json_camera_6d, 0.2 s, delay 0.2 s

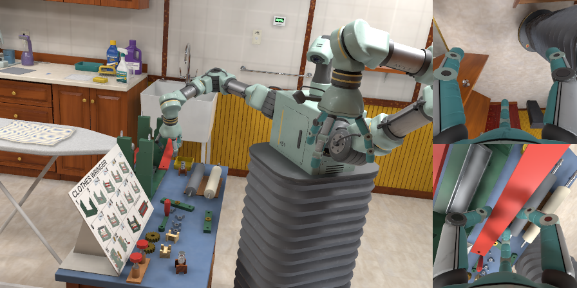R -196 28 1785, -5 79 60, 99 10 -6, 45, tips 0 -34 147, 24 16 145, -24 16 145. L 255 18 910, -8 93 35, -37 -35 86, 142, tips 0 82 147, 71 -41 147, -71 -41 147. Base. Camera 840, 9 -93 -35
{"right": {"position": [-0.196, 0.028, 1.785], "rotation": [0.110, -0.598, 0.794, 0.993, 0.105, -0.059], "gripper": 0.045, "thumb": [0.000, -0.034, 0.147], "index": [0.024, 0.016, 0.145], "middle": [-0.024, 0.016, 0.145]}, "left": {"position": [0.255, 0.018, 0.910], "rotation": [-0.925, 0.057, -0.375, -0.370, -0.355, 0.859], "gripper": 0.142, "thumb": [0.000, 0.082, 0.147], "index": [0.071, -0.041, 0.147], "middle": [-0.071, -0.041, 0.147]}, "base": [0.000, 0.000, 0.000]}

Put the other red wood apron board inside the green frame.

{"right": {"position": [-0.249, 0.037, 1.796], "rotation": [0.116, -0.543, 0.831, 0.989, 0.138, -0.047], "gripper": 0.030, "thumb": [0.000, -0.025, 0.145], "index": [0.020, 0.011, 0.143], "middle": [-0.022, 0.011, 0.144]}, "left": {"position": [0.255, 0.018, 0.910], "rotation": [-0.925, 0.057, -0.375, -0.370, -0.354, 0.859], "gripper": 0.142, "thumb": [0.000, 0.082, 0.147], "index": [0.071, -0.041, 0.147], "middle": [-0.071, -0.041, 0.147]}, "base": [0.000, 0.000, 0.000]}
